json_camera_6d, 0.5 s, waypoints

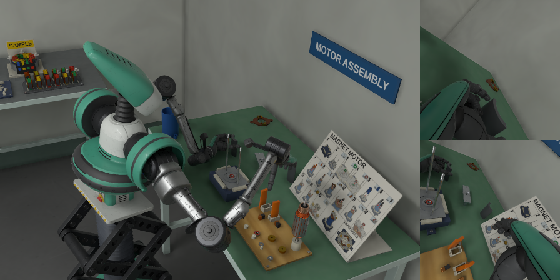R 234 131 1571, -3 83 55, 44 -49 76, 96, tips 16 -23 118, 21 116 118, 4 117 119, -12 117 116, -28 113 96. L 110 6 2018, 97 -4 25, 23 52 -82, 48, tips 15 -4 124, 15 -90 125, 6 -43 74, -10 -40 66, -22 -39 60. Base. Camera 1161, 3 -84 -54
{"right": {"position": [0.234, 0.131, 1.571], "rotation": [-0.900, -0.265, 0.347, 0.435, -0.486, 0.758], "gripper": 0.096, "thumb": [0.016, -0.023, 0.118], "index": [0.021, 0.116, 0.118], "middle": [0.004, 0.117, 0.119], "ring": [-0.012, 0.117, 0.116], "little": [-0.028, 0.113, 0.096]}, "left": {"position": [0.110, 0.006, 2.018], "rotation": [0.093, -0.852, -0.515, 0.232, 0.521, -0.821], "gripper": 0.048, "thumb": [0.015, -0.004, 0.124], "index": [0.015, -0.090, 0.125], "middle": [0.006, -0.043, 0.074], "ring": [-0.010, -0.040, 0.066], "little": [-0.022, -0.039, 0.060]}, "base": [0.000, 0.000, 0.000]}

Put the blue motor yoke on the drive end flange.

{"right": {"position": [0.234, 0.131, 1.571], "rotation": [-0.900, -0.265, 0.347, 0.435, -0.486, 0.758], "gripper": 0.096, "thumb": [0.015, -0.023, 0.118], "index": [0.021, 0.116, 0.118], "middle": [0.004, 0.117, 0.119], "ring": [-0.012, 0.117, 0.115], "little": [-0.029, 0.114, 0.096]}, "left": {"position": [0.072, -0.100, 1.973], "rotation": [0.573, -0.670, -0.472, -0.006, 0.572, -0.820], "gripper": 0.048, "thumb": [0.016, -0.004, 0.124], "index": [0.016, -0.090, 0.125], "middle": [0.006, -0.043, 0.073], "ring": [-0.010, -0.040, 0.066], "little": [-0.021, -0.039, 0.060]}, "base": [0.000, 0.000, 0.001]}
